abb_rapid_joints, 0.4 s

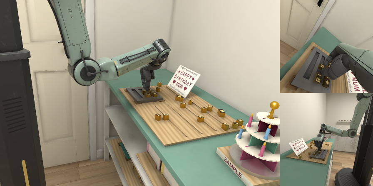R joints 15 5 102 38 -91 -70, 537 16 67, 8 1 -100, 49 87 5, 6, tips 20 38 148, 21 74 150, 8 54 76, -14 51 68. Torso joints 716. Base. Camera -246 -674 452, 68 63 -38, 70 -71 6
MoveAbsJ [14.7,4.8,102.1,37.5,-91.4,-70.4], vmax, fine, tool0;
g_MoveTo 6.3;
Set_thumb [19.6,38.4,148.2];
Set_index [21.3,74.1,150.0];
Set_middle [8.2,53.6,76.4];
Set_ring [-13.5,51.2,68.2];
Set_torso [715.6];
Set_base [0.0,0.0,0.0];

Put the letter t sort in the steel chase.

MoveAbsJ [22.7,1.7,108.8,29.7,-83.2,-55.7], vmax, fine, tool0;
g_MoveTo 14.7;
Set_thumb [19.6,32.4,148.2];
Set_index [20.3,80.1,150.0];
Set_middle [8.3,51.4,83.8];
Set_ring [-13.5,48.1,79.2];
Set_base [0.1,0.0,0.0];
